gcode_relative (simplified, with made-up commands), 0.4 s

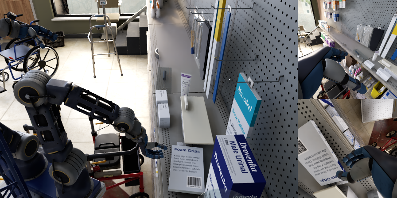R 385 -468 84, 46 -82 -34, -17 29 -94, 27, tips 13 20 104, 18 59 106, 3 59 105, -10 60 102. L 435 62 443, 21 -77 -61, -97 -25 -2, 81, tips 13 10 103, 18 -89 104, 3 -89 105, -11 -90 102. Camera -261 -724 837, 73 36 -58, 43 -90 -1

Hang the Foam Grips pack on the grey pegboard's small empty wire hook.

T1 G91 G1 X1.1 Y-1.5 Z-20.6 A0.0 B0.0 C0.0 S27.7
